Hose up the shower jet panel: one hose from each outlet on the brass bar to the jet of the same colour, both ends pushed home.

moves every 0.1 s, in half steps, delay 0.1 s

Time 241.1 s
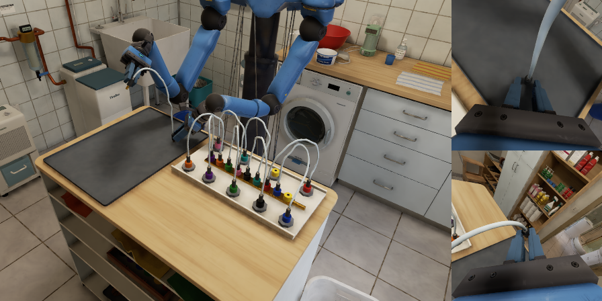C537 R428626502497533406428434479013e458677585 L459701532432573500494495600025e562681576

hold
L500500500500500500474
L500500500
hold
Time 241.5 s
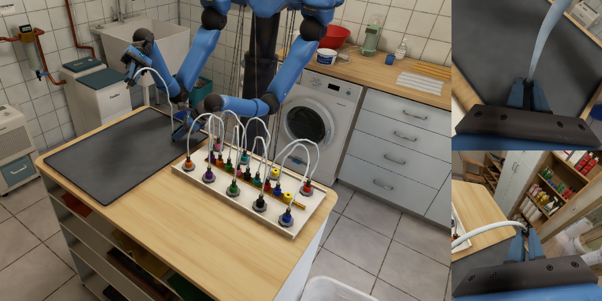C537 R429626502497533406428434479013e458677585 L458701532432573500494495600014e562681576

hold
hold
hold
R505482505 L499484498
R516464512498500499500 L497466495502500499500
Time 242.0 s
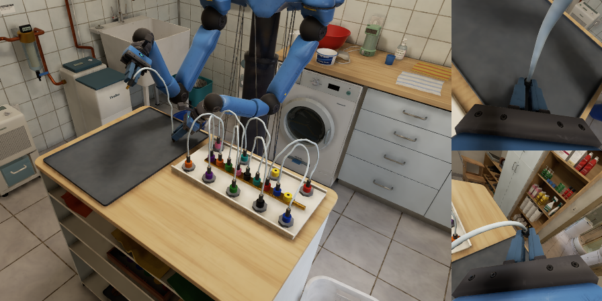C537 R429626502497533406428434479013e458677585 L458701532432573500494495600013e562681576

R536442518495496495500 L492436484504500499500
R557430520494492493500 L488414468505502497500
R576438515496488493500 L486404448507504496500
R586454507496484493500 L487408435509504494500
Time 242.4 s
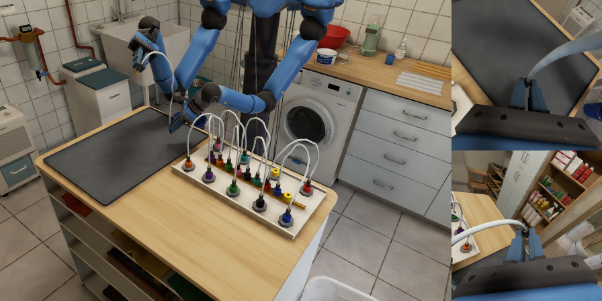C537 R439613506502529404427435479013e454673581 L456685527433574503495492600013e556675571

R592472497498480492500 L492410428509504494500
R594484494502480493500 L496412422511504495500
R598492495502478493500 L508414419511504495500
R602498494502474493500 L521416420509506494500
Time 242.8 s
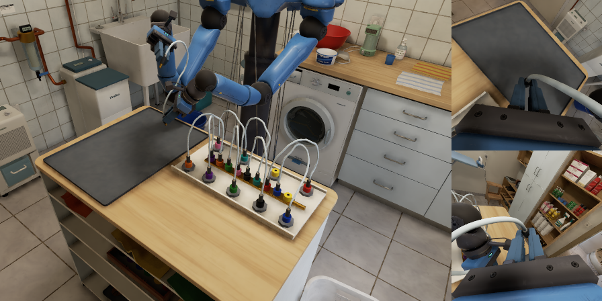C537 R459607506517529406427439469013e457669573 L455665510436576511498484599013e546657555

R604504494504474493500 L535422419507506494500
R604510494505476495500 L547430418507506496500
R603516492505476495500 L559440419505506497500
R599518491506478492500 L571448422503504497500
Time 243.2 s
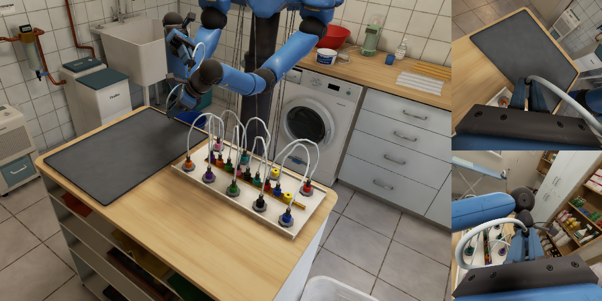C537 R482609504536530412432444453013e466670568 L463649492440578519502478598013e545636539

R594522488507484494500 L578456426503504497500
R590526487507486494500 L585462429501506498500
R588530488507488494500 L592470433501506498500
R588534488505490497500 L597478436499506498500
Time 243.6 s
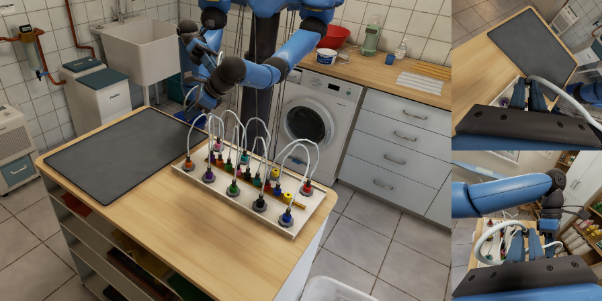C537 R503614501548532418435450442013e478673567 L481640475442578523506476597013e553620528

R586540488506494498500 L600482441500506500500
R586546490506496500500 L603484444500504500500
R591556493507496504500 L605486452501504502500
R594564494508496506500 L607486458501504502500
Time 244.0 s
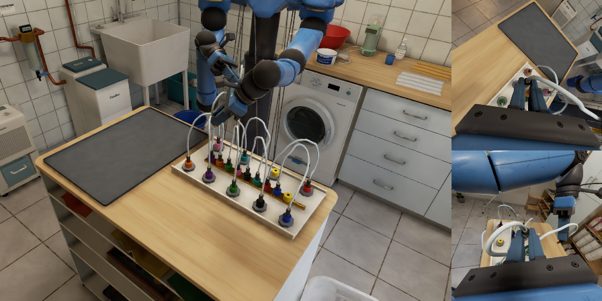C537 R520623499552535422438453437013e492678571 L501636463443578525509476597013e565609520

R591572499506498509500 L602486463499504504500
R588578506505500513500 L595486469497504505500
R584582513505500517500 L588488473499502504500
R580584521503500520500 L587488476500500506500
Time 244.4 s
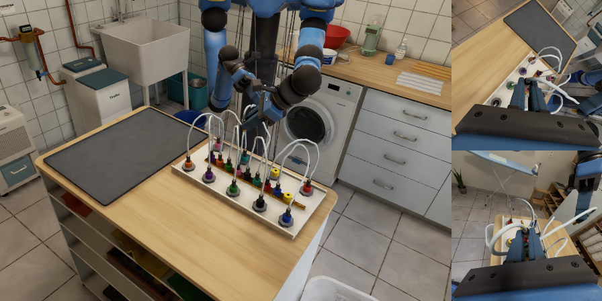C537 R543641499549544425443451434013e504683581 L526634454441577526513477596013e578603515

R576590530504498522500 L591488476496500507500
R573590535504498524500 L597490477494500510500
R565590535506500523500 L605492473493496512500
R556592533509502518500 L609496468491494513500
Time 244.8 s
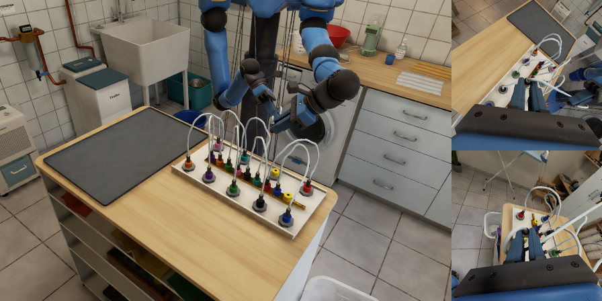C537 R560660504541552425453442433013e510688593 L547632449437574525516481597013e590602513

R537586523520508505500 L606510464487492512500
R515576511531516492500 L601522459483490513500
R483550484539526475500 L582548466484490510500
R465510453535528466500 L556586485489494505500
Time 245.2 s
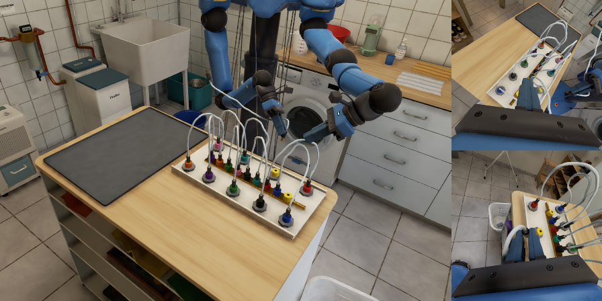C537 R566676506535563431447452430013e512690599 L571638443430570516514491599000e605604513

R474498463521518476500 L525564492
R490498486506506492500
hold
hold
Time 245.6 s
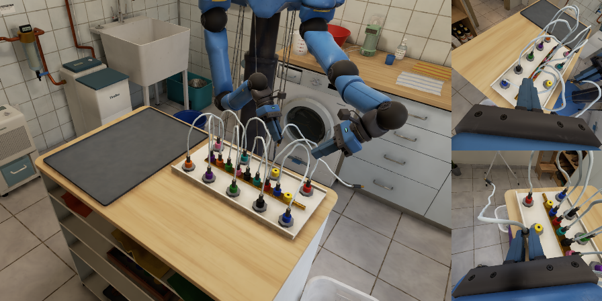C537 R562676499537567436434470431013e511688592 L575649441429569513512494599000e610614513

hold
hold
hold
hold
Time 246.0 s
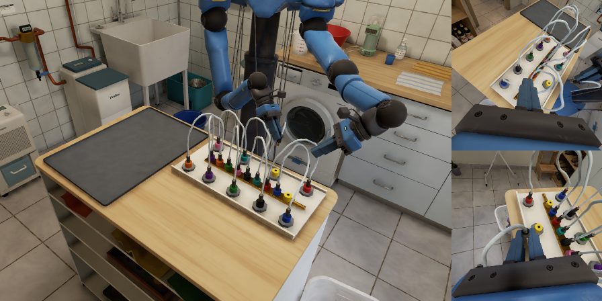C537 R562676500537567435434469431013e511688592 L575648442429569512512495599000e610614514

hold
hold
hold
hold
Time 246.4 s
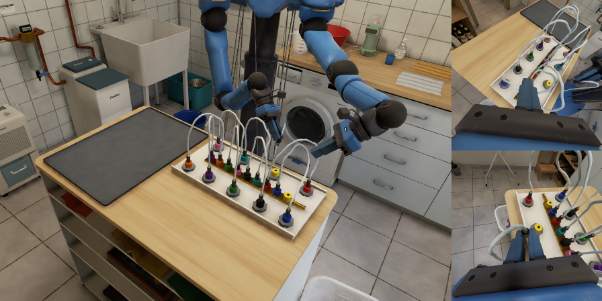C537 R562676500537567435434469431013e511688592 L575648441429569513512495599000e610614513

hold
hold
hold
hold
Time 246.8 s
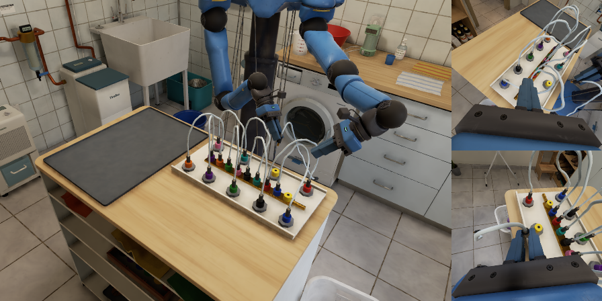C537 R562676500537567435434469431013e511688592 L575648441429569513512495599000e610614513

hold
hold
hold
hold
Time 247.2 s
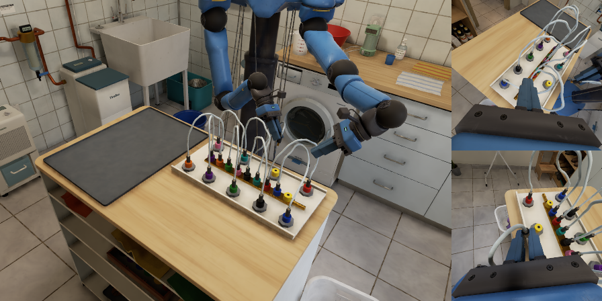C537 R562676500537567435434469431013e511688592 L575648441429569513512495599000e610614513

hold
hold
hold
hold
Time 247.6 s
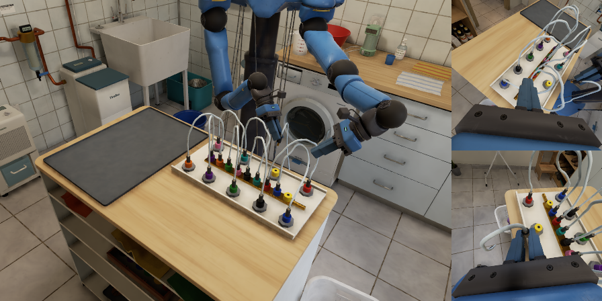C537 R562676500537567435434469431013e511688592 L575648441429569513512495599000e610614513

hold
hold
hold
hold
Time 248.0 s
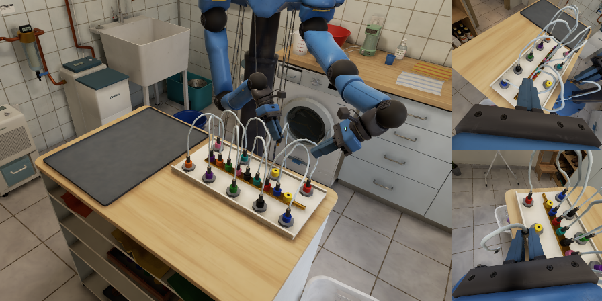C537 R562676500537567435434469431013e511688592 L575648441429569513512495599000e610614513

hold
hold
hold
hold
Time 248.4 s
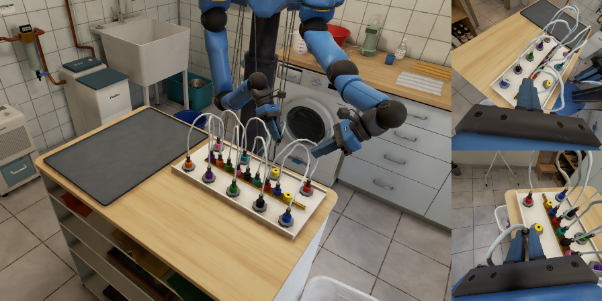C537 R562676500537567435434469431013e511688592 L575648441429569513512495599000e610614513

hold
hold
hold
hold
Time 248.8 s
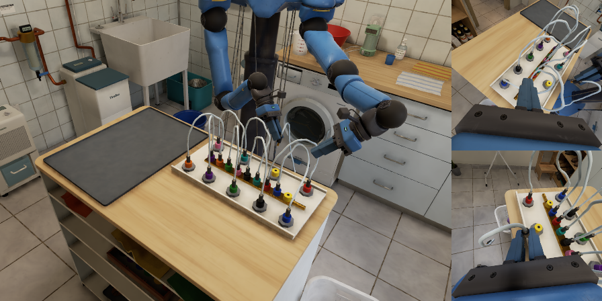C537 R562676500537567435434469431013e511688592 L575648441429569513512495599000e610614513

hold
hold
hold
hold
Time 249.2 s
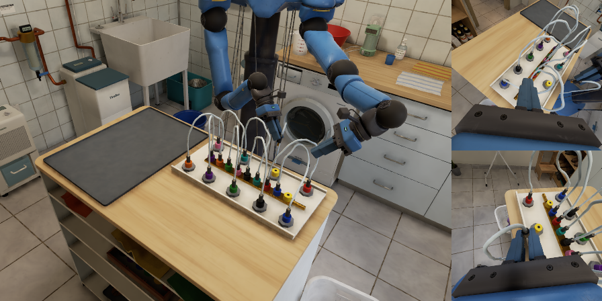C537 R562676500537567435434469431013e511688592 L575648441429569513512495599000e610614513

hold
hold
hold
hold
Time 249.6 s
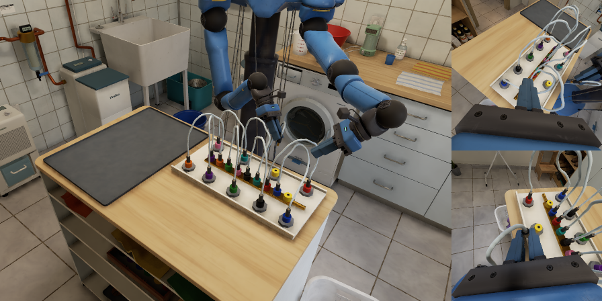C537 R562676500537567435434469431013e511688592 L575648441429569513512495599000e610614513

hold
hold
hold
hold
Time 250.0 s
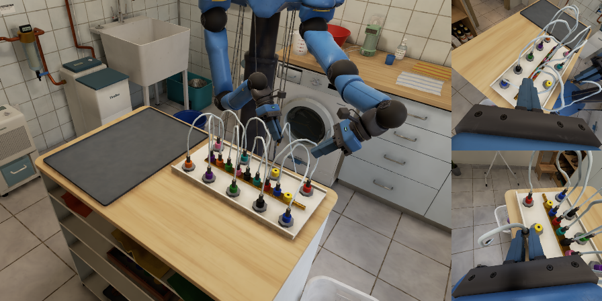C537 R562676500537567435434469431013e511688592 L575648441429569513512495599000e610614513

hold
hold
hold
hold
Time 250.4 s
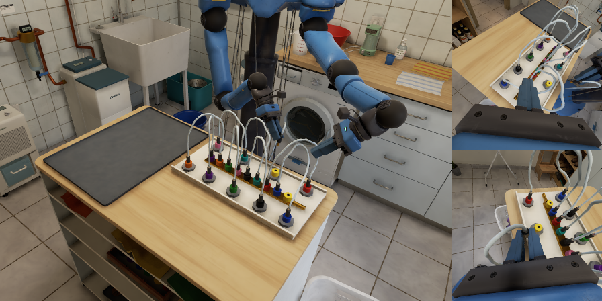C537 R562676500537567435434469431013e511688592 L575648441429569513512495599000e610614513

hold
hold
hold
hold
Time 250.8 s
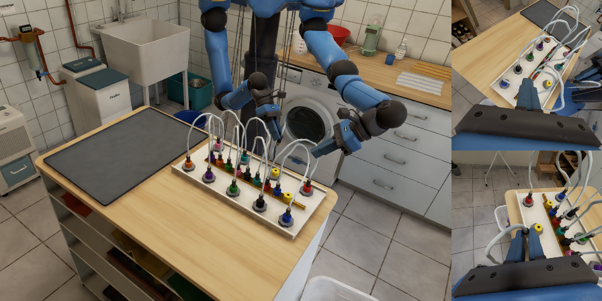C537 R562676500537567435434469431013e511688592 L575648441429569513512495599000e610614513

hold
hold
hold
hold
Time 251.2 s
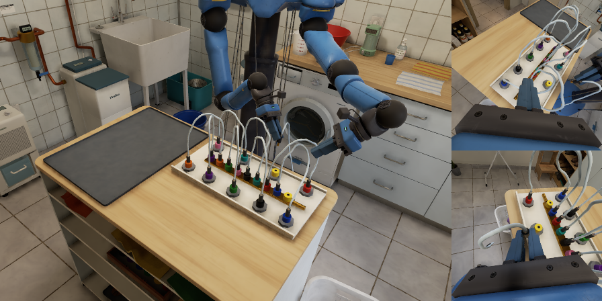C537 R562676500537567435434469431013e511688592 L575648441429569513512495599000e610614513

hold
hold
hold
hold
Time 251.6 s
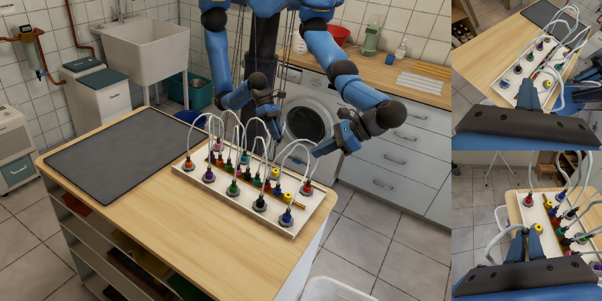C537 R562676500537567435434469431013e511688592 L575648441429569513512495599000e610614513

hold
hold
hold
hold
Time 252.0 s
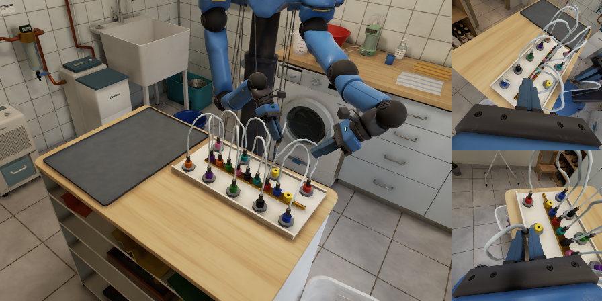C537 R562676500537567435434469431013e511688592 L575648441429569513512495599000e610614513

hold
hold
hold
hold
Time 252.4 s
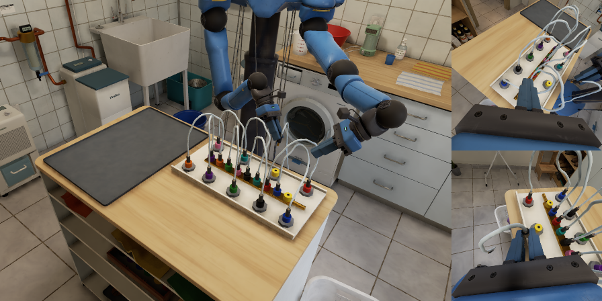C537 R562676500537567435434469431013e511688592 L575648441429569513512495599000e610614513

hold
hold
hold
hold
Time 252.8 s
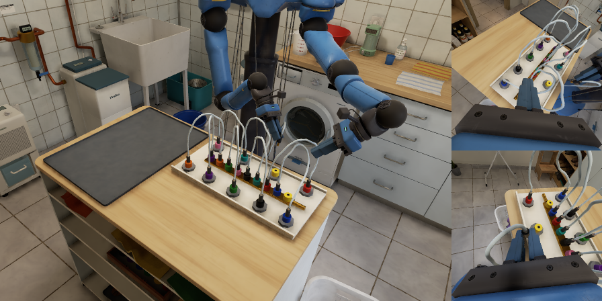C537 R562676500537567435434469431013e511688592 L575648441429569513512495599000e610614513

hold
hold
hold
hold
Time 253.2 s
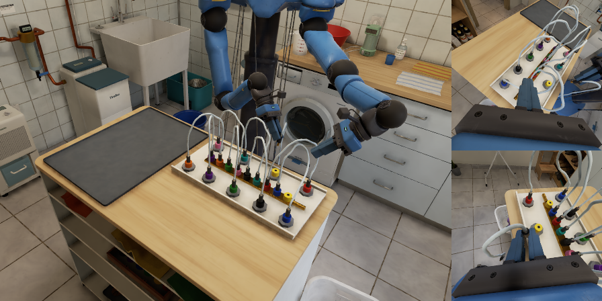C537 R562676500537567435434469431013e511688592 L575648441429569513512495599000e610614513

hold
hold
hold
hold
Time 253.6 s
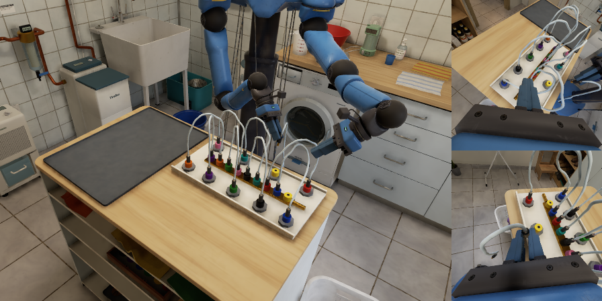C537 R562676500537567435434469431013e511688592 L575648441429569513512495599000e610614513

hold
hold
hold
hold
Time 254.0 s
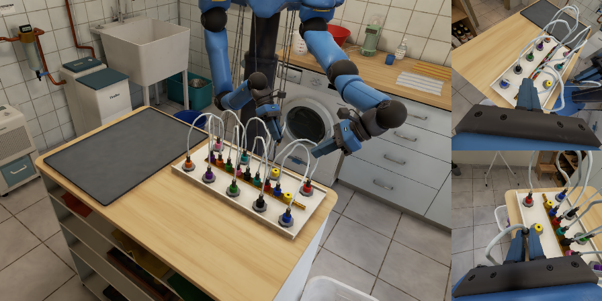C537 R562676500537567435434469431013e511688592 L575648441429569513512495599000e610614513

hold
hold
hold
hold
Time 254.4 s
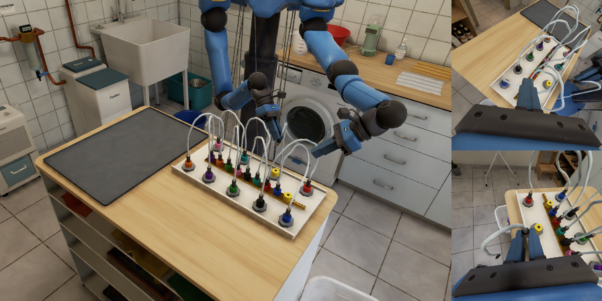C537 R562676500537567435434469431013e511688592 L575648441429569513512495599000e610614513

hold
R485482506496494499500 L482488492494492508540
R471464509492486500500 L462476489487486514540
R462454514488480501500 L450472505488488516540
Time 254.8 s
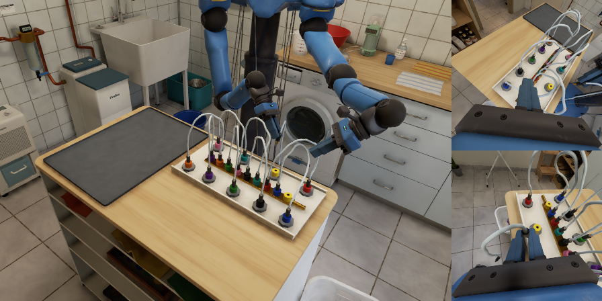C537 R560673500539565435437468430013e511688592 L573647440426567507508498600000e609618514

R455448518486480502500 L443468521488492516540
R452442521486478502500 L439470534488494516538
R446434524484474502500 L435470552488496516500
R439426526480472501500 L433474567489498515500
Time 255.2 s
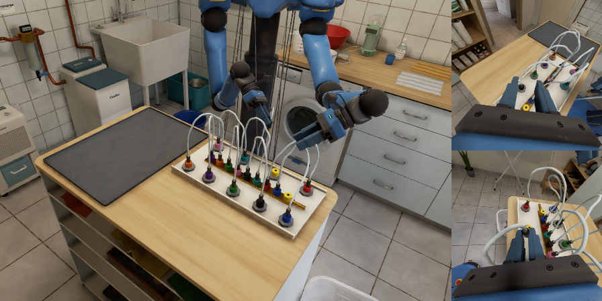C537 R549661504549559436450459424013e506688592 L560640446419558496502509600042e605637519

R435422529479470499500 L431478576491502513500
R436422531481470497500 L432482580492506508500
R436422533482468494500 L434488581491508506500
R433428536482470494500 L437492582491508506500
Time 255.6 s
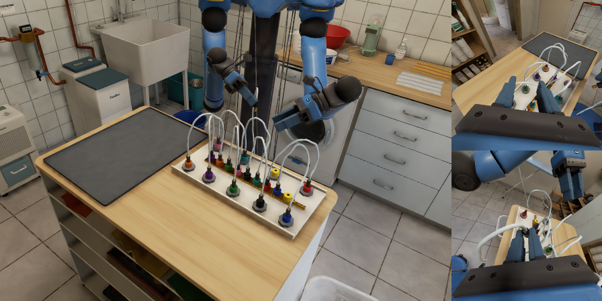C537 R535644511564548440467447422013e498686586 L545635463415552493502517599044e599654528

R425436536483476496500 L439494584493508504500
R417446530484484500500 L439498584492508502500
R406460518486496502500 L439500584492510500500
R399472508490506501500 L441502583491510498500
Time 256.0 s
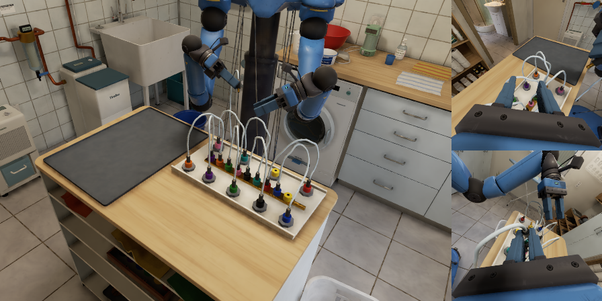C537 R517631518573540445478437425013e484682579 L532635481413549494507523597044e592664536

R392482497494516500500 L441508583493508498500
R390490489496524501500 L441514583495506497500
R391494485498528501500 L441520581
R390498483498532499500 L442526579501500498500
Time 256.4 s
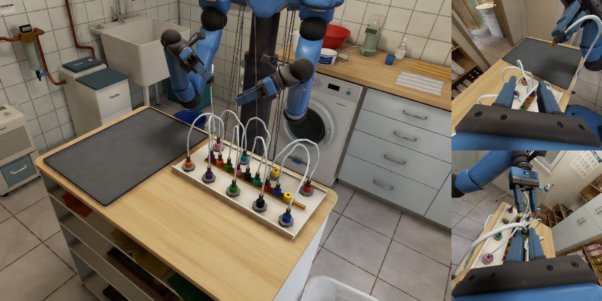C537 R493627517565537434469433432013e471680581 L518637500414551496512528595044e584671545

R390500483498536499500 L443532577505496497500
R388500483499536498500 L445540574509494496500
R388500483499536498500 L448548571514490496500
R388498481499536498500 L452556568515486496500
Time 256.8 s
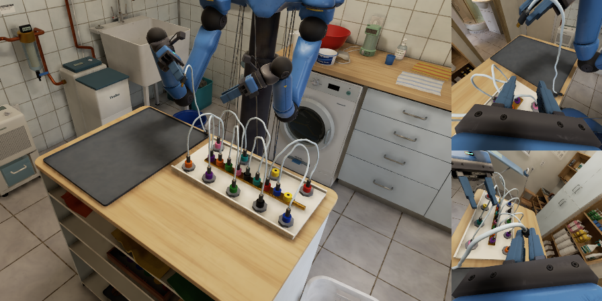C537 R468627514546535419452433443013e463680585 L506645517415553496509523597044e578678558

R388496483499538498500 L457562565517482494500
R387496486498538499500 L462568561516480492500
R387496488498538499500 L468574560518480489500
R388496490499538498500 L474578558517478487500
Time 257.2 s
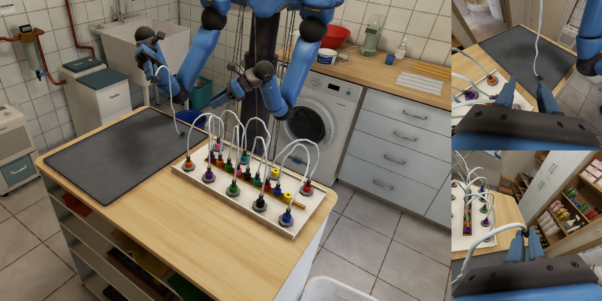C537 R443627511522534409437434460013e457678588 L496660531420559491496510599044e577686573

R397496492500534500500 L479582555513476488500
R414496493498530501500 L486582549512476489500
R441498495498522501500 L496570540510480489500
R465498499500512500500 L502556531506484490500
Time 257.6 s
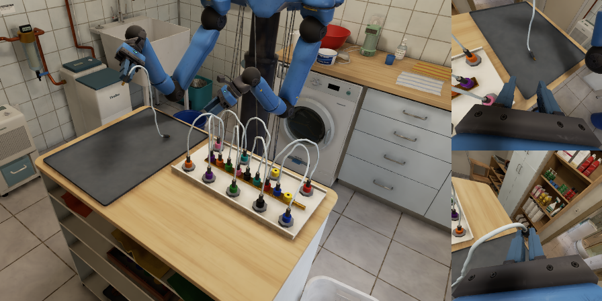C537 R422626509500533406429434476013e453676589 L492678543428567484479501598044e581691588

R485498500500506500500 L501538520502490493500
L501522512501494496500
R501500498
L500502500
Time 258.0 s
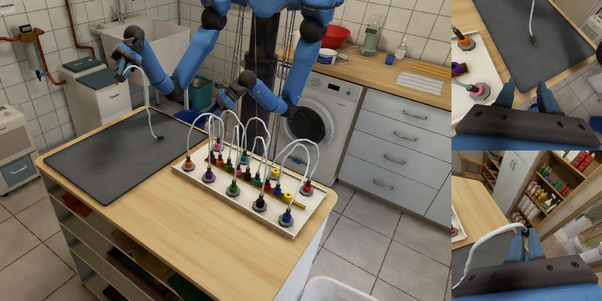C537 R418626509496533406428434479013e452676589 L492685547432571480472500596044e585692593

hold
hold
R505496503 L487502497500506500500
R512490505 L469506492500510500500
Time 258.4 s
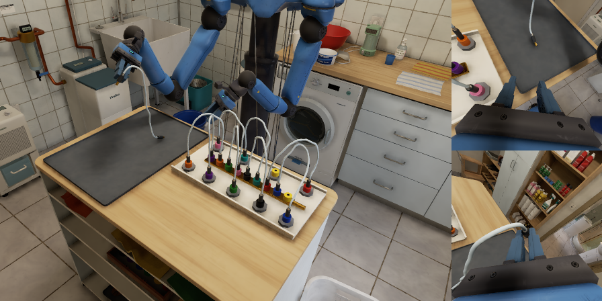C537 R419626509497533406428434479013e452676589 L492686546432571480472500596044e585692593

R518486508 L452512481500516500500
R521484511 L440516476500520500500
R523484510 L432520470500520500500
R523482510 L431524466500518500500
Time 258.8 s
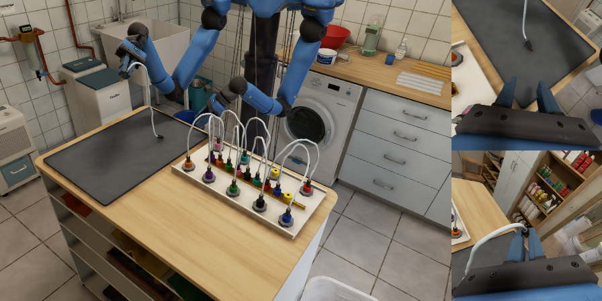C537 R423623511496533406428434480013e452676588 L480689542430571489485500599044e578690588

R521486509 L442526467501512502500
R516490506 L455528470501508502500
R512492505 L469524477
R507494504 L480518485
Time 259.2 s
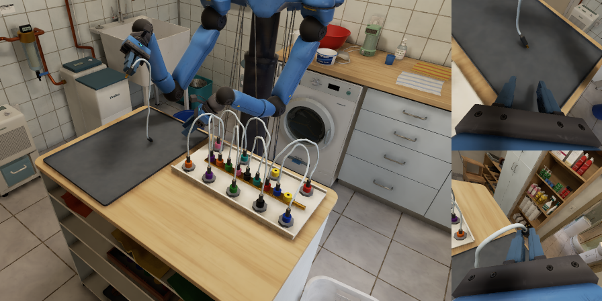C537 R427621512496533406428434479013e452675587 L468695535430571496494499600044e569686581

R504496501 L492510492
hold
hold
L500500500
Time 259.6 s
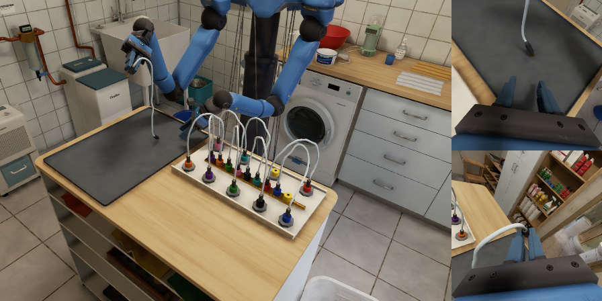C537 R427620513497533406428434479013e452675587 L466697533429571496494500600044e568685579

hold
hold
hold
hold
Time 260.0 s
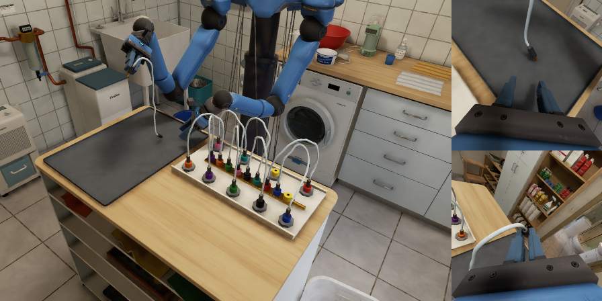C537 R427620513497533406428434479013e452675587 L466697533429571496494500600044e568685579

hold
hold
hold
hold
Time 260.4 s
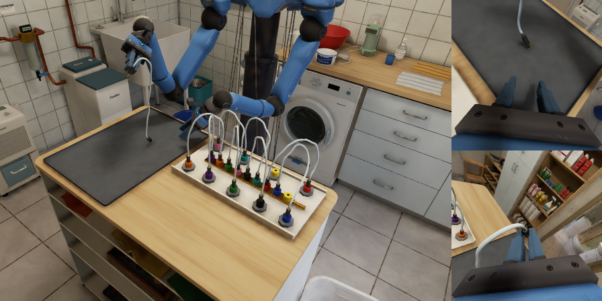C537 R427620513497533406428434479013e452675587 L466697533429571496494500600044e568685579

hold
hold
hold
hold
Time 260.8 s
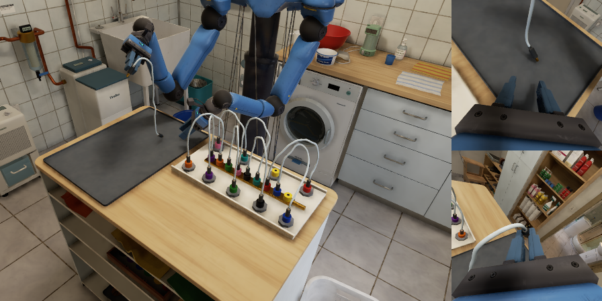C537 R427620513497533406428434479013e452675587 L466697533429571496494500600044e568685579

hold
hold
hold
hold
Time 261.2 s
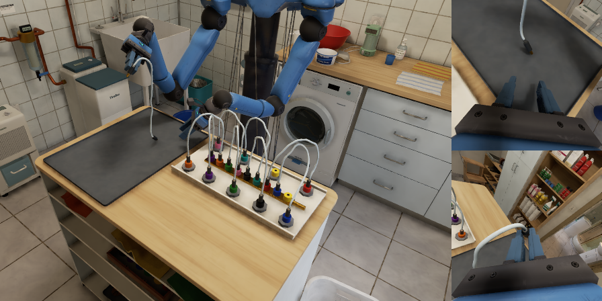C537 R427620513497533406428434479013e452675587 L466697533429571496494500600044e568685579

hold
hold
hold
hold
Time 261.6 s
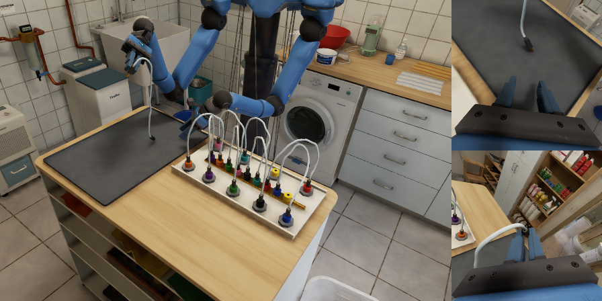C537 R427620513497533406428434479013e452675587 L466697533429571496494500600044e568685579

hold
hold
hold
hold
